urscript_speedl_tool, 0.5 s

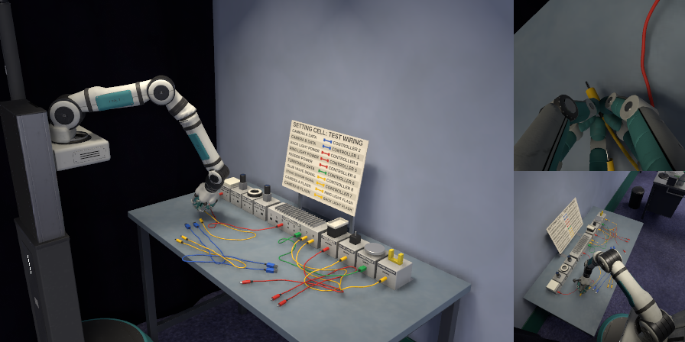R -256 882 1965, -39 79 47, 51 61 -61, 8, tips 0 -11 147, 11 -4 147, 9 9 147, -9 10 147, -12 -4 147. Base. Camera 1748, 0 34 94, 100 0 0

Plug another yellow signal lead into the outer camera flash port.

speedl(in_tool([0.000, -0.094, -0.014, 0.00, 0.00, 0.00]), a=5)
rq_move(255)
set_thumb([0.000, -0.001, 0.002])
set_index([0.003, -0.002, 0.003])
set_middle([-0.002, -0.001, 0.003])
set_ring([0.002, -0.001, 0.001])
set_little([-0.001, 0.001, 0.003])
set_base([0.000, 0.000, 0.000])
